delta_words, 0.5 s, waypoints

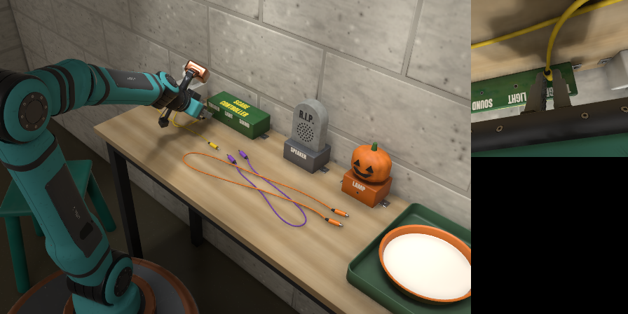R -95 835 1298, 52 68 51, -70 0 71, 11. Camera 871, 0 61 79, 100 0 0

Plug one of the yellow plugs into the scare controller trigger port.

R right 14 away 14 tipaway 0 close 11
